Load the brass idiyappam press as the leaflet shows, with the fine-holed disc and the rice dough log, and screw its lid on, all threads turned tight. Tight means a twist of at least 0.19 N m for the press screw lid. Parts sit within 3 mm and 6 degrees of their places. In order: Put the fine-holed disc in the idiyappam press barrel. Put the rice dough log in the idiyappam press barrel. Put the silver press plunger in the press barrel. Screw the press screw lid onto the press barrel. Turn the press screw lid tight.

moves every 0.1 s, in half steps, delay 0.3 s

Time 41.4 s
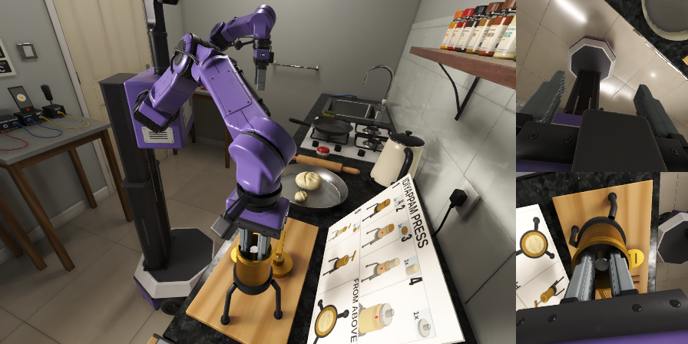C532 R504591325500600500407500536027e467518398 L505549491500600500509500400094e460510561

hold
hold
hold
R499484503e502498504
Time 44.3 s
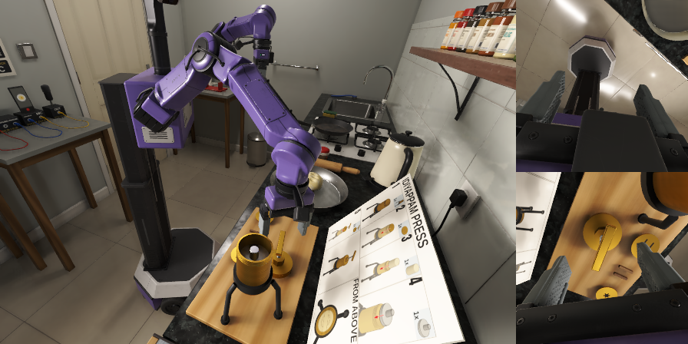C532 R521604350500600500404500472087e474517411 L505549491500600500509500400094e460510561

R500584500e523538488
R498578501e522538491
R498564501
R498548501
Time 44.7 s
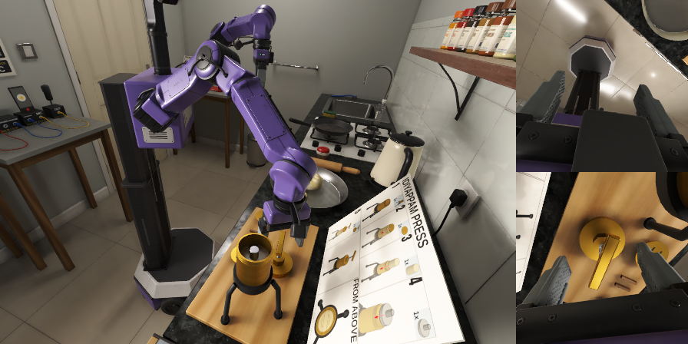C532 R521616350500600500404500472087e477521409 L505549491500600500509500400094e460510561

R500530500
hold
hold
hold
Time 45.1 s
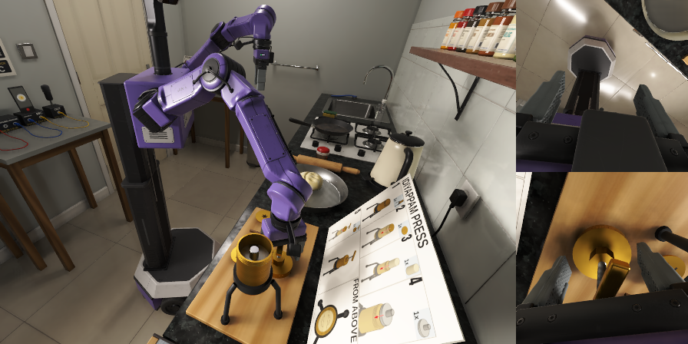C532 R521628350500600500404500472087e480527407 L505549491500600500509500400094e460510561

R498500501500500500478
hold
hold
hold
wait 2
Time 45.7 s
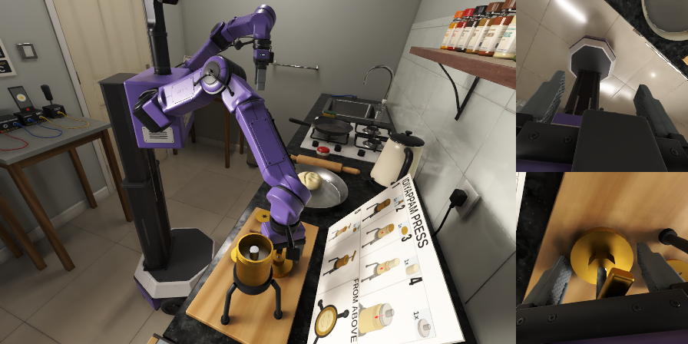C532 R521630350500600500404500472087e480528407 L505549491500600500509500400094e460510561

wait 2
R500484500
R500464500
R500430500500502500500
R501400502500506500500e479454521
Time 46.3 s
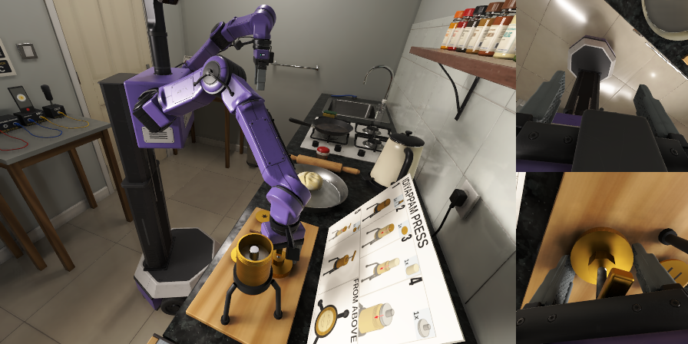C532 R521630350500600500404500472076e480528407 L505549491500600500509500400094e460510561

R498374501500508500500e472448525
R497364499500508500500e470448524
R495362494500508500500e466450517
R489364487500508500500e464456509
